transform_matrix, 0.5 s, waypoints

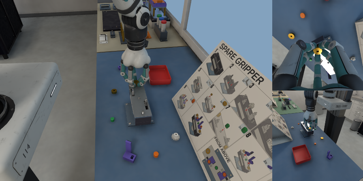R 395 329 102, 0 0 -100, 19 -98 0, 20, tips 0 -18 147, 17 -6 147, 10 15 147, -11 15 146, -16 -6 147. Camera 364 -261 548, 4 77 -64, 100 -6 0
matrix: 0.983 0.185 -0.001 0.395 0.185 -0.983 -0.003 0.329 -0.001 0.003 -1.000 0.102; gripper: 0.020; thumb: 0.000 -0.018 0.147; index: 0.017 -0.006 0.147; middle: 0.010 0.015 0.147; ring: -0.011 0.015 0.146; little: -0.016 -0.006 0.147

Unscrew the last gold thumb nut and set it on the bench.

matrix: 0.305 0.952 0.002 0.395 0.952 -0.305 -0.004 0.329 -0.003 0.003 -1.000 0.102; gripper: 0.004; thumb: 0.000 -0.006 0.140; index: -0.001 0.001 0.136; middle: 0.000 -0.001 0.136; ring: 0.000 0.001 0.136; little: 0.001 0.001 0.137
